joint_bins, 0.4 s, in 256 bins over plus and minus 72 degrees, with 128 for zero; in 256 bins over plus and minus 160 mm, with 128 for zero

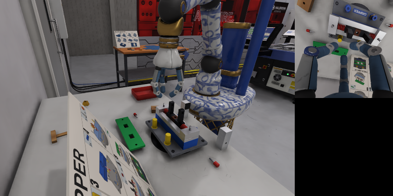R joints -3 21 10 87 -4 71 -46, 528 84 180, 1 0 -100, 51 86 0, 31, tips 0 -23 147, 21 12 147, -20 12 147. Torso joints 487. Base. Camera 899 411 394, -60 -67 -44, -75 66 2

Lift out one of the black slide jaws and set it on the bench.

129 125 132 136 128 124 111 55 128 128 128 128 128 128 128 128 128 128 128 128 128
